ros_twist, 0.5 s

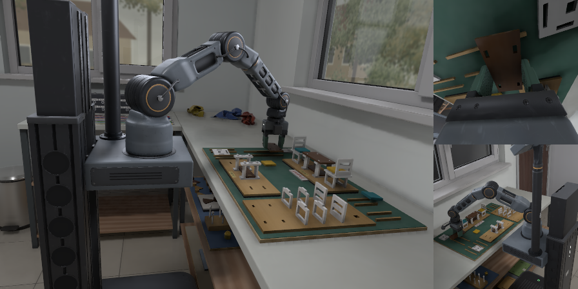R 568 239 56, 0 0 -100, 99 -10 0, 55. Base. Camera 49 -905 372, 23 94 -26, 97 -22 6

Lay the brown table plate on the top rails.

twist: {linear: {x: -0.139, y: -0.174, z: 0.072}, angular: {x: 0.01, y: -0.01, z: 0.07}}
gripper: {position: 0.045}
cmd_vel: {linear: {x: 0.000, y: 0.000}, angular: {z: 0.000}}
